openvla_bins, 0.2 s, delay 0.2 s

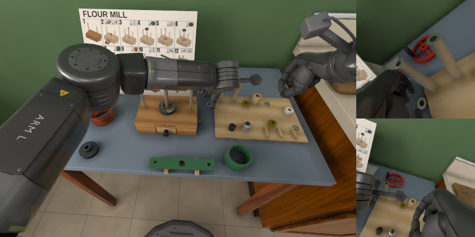R 252 -68 417, -24 53 82, 32 -75 58, 0, tips 17 39 106, 19 51 108, 7 44 68, -10 41 61, -22 40 55. L 120 -67 647, -3 62 78, 8 78 -62, 20, tips 16 -23 107, 17 -71 108, 6 -44 74, -10 -40 66, -22 -39 60. Base. Head 4 45. Camera 1291, -1 -61 -79

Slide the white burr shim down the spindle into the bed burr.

128 128 128 128 128 128 0 128 128 128 128 128 128 128 128 128 128 128 128 128 128 128 128 128 128 128 128 128 53 128 128 128 128 128 128 128 128 128 128 128 128 128 128 128 128 128 128 128 128
